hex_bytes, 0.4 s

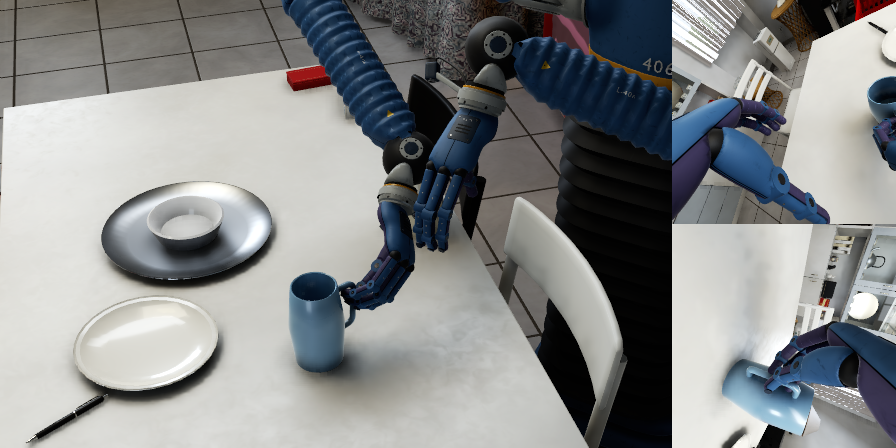R -14 1085 1366, -70 64 -30, 45 7 -89, 3, tips 16 35 144, 23 55 142, 5 51 143, -10 49 138. L 125 880 1281, 0 100 0, 53 0 85, 116, tips 15 27 139, 23 -111 142, 6 -111 142, -10 -112 137. Camera 1894, -2 57 82, 100 4 0

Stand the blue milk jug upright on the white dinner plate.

6E885371D76C6EC8C3FFF7FD83B7F67F37D27F17FA7F47F47FF7FB7F2800800800800800800000800800800800800800800800800800800800
